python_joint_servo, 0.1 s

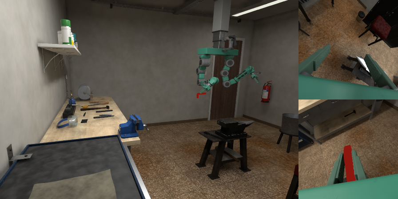R joints 17 -42 45 102 -3 -128 -52, 232 -493 1031, -26 -69 -67, -94 35 0, 21. L joints 53 -20 23 129 76 -129 -152, 325 484 1141, 62 5 -78, 29 -94 17, 104. Torso joints 432. Base. Camera 1922 -1975 1372, -89 42 -19, 42 91 1
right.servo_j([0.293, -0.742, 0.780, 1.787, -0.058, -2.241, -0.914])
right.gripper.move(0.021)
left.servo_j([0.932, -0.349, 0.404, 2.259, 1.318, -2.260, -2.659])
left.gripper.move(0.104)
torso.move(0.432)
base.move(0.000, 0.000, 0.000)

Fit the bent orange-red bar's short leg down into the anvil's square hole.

right.servo_j([0.292, -0.743, 0.781, 1.789, -0.058, -2.243, -0.914])
right.gripper.move(0.000)
left.servo_j([0.932, -0.350, 0.404, 2.259, 1.317, -2.260, -2.659])
base.move(-0.002, 0.058, 0.029)
